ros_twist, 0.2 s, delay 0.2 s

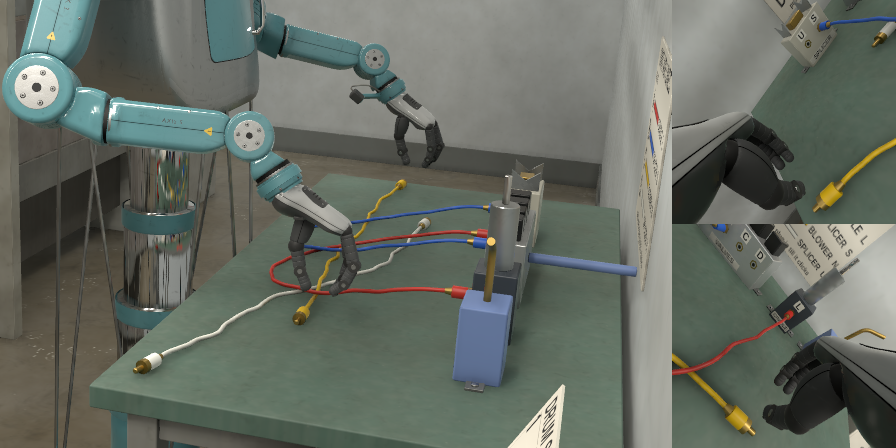R 362 -279 64, 4 -11 -99, 100 8 3, 27, tips 15 26 124, 21 68 126, 4 67 125. L 345 521 66, 5 12 -99, -99 13 -4, 27, tips 15 -26 124, 21 -67 126, 4 -68 125. Base. Camera 703 -1625 567, -23 93 -29, 97 25 6

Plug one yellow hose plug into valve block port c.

right_twist: {linear: {x: 0.000, y: 0.000, z: 0.000}, angular: {x: 0.00, y: 0.00, z: 0.00}}
right_gripper: {position: 0.027}
right_thumb: {thumb_x: 0.000, thumb_y: 0.000, thumb_z: 0.000}
right_index: {index_x: 0.000, index_y: 0.000, index_z: 0.000}
right_middle: {middle_x: 0.000, middle_y: 0.000, middle_z: 0.000}
left_twist: {linear: {x: 0.000, y: 0.000, z: 0.000}, angular: {x: 0.00, y: 0.00, z: 0.00}}
left_gripper: {position: 0.027}
left_thumb: {thumb_x: 0.000, thumb_y: 0.000, thumb_z: 0.000}
left_index: {index_x: 0.000, index_y: 0.000, index_z: 0.000}
left_middle: {middle_x: 0.000, middle_y: 0.000, middle_z: 0.000}
cmd_vel: {linear: {x: 0.000, y: 0.000}, angular: {z: 0.00}}
